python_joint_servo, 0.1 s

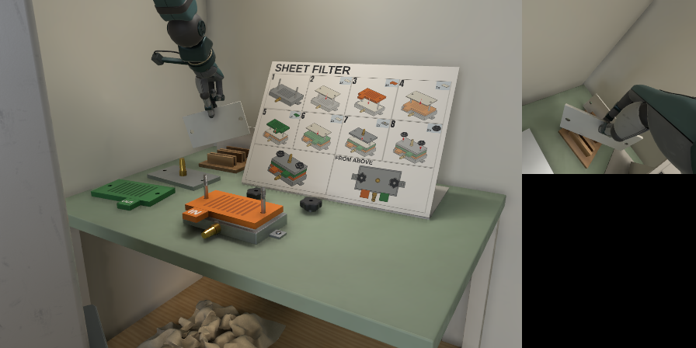R joints 47 78 68 -6 -1, 545 -507 148, 4 -6 -100, 69 -72 7, 0, tips 15 39 124, 16 52 125, 6 43 69. Torso joints 947. Base. Camera -528 -105 361, 85 -42 -32, -45 -89 -2
arm.servo_j([0.828, 1.354, 1.178, -0.108, -0.025])
arm.gripper.move(0.000)
arm.move_thumb(0.015, 0.039, 0.124)
arm.move_index(0.016, 0.052, 0.125)
arm.move_middle(0.006, 0.043, 0.069)
torso.move(0.947)
base.move(0.000, 0.000, 0.000)

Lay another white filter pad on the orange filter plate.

arm.servo_j([0.815, 1.244, 1.408, -0.238, -0.379])
arm.move_thumb(0.017, 0.052, 0.120)
arm.move_index(0.019, 0.039, 0.120)
arm.move_middle(0.006, 0.043, 0.067)
